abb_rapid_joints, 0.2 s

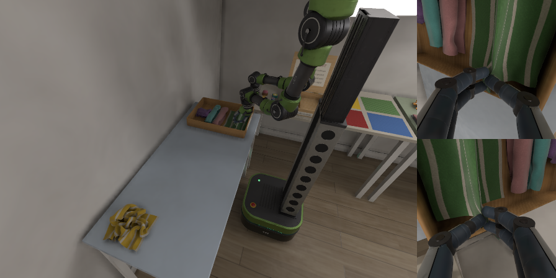R joints 19 -12 96 -4 -93 -19, 411 -320 907, 49 0 -87, 87 1 49, 0, tips 0 -9 144, 12 2 146, -12 2 145. L joints -46 5 78 7 -90 46, 410 -71 906, 49 0 -87, -87 0 -49, 0, tips 0 5 145, 12 -5 146, -12 -5 146. Torso joints 844. Base. Camera 172 1090 1760, 27 -70 -66, -93 -36 0
T_ROB_R: MoveAbsJ [19.1,-11.7,95.5,-3.7,-93.5,-19.3], vmax, fine, tool0;
T_ROB_R: g_MoveTo 0.0;
T_ROB_R: Set_thumb [0.0,-8.7,143.6];
T_ROB_R: Set_index [11.5,2.1,146.1];
T_ROB_R: Set_middle [-11.5,1.7,145.0];
T_ROB_L: MoveAbsJ [-46.2,5.0,77.9,7.4,-90.1,46.0], vmax, fine, tool0;
T_ROB_L: g_MoveTo 0.0;
T_ROB_L: Set_thumb [0.0,5.4,145.1];
T_ROB_L: Set_index [11.5,-4.9,146.0];
T_ROB_L: Set_middle [-11.5,-5.5,145.6];
Set_torso [843.6];
Set_base [0.0,0.0,0.0];

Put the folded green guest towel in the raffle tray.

T_ROB_R: MoveAbsJ [18.0,-8.2,89.7,-3.7,-91.6,-18.0], vmax, fine, tool0;
T_ROB_R: g_MoveTo 0.1;
T_ROB_R: Set_thumb [0.0,13.9,130.8];
T_ROB_R: Set_index [11.5,-16.6,135.4];
T_ROB_R: Set_middle [-11.5,-15.1,136.1];
T_ROB_L: MoveAbsJ [-44.2,7.8,71.8,7.6,-87.4,43.5], vmax, fine, tool0;
T_ROB_L: Set_thumb [0.0,-20.7,128.5];
T_ROB_L: Set_index [11.5,14.0,135.4];
T_ROB_L: Set_middle [-11.5,13.2,135.8];
Set_base [0.0,-0.1,0.0];
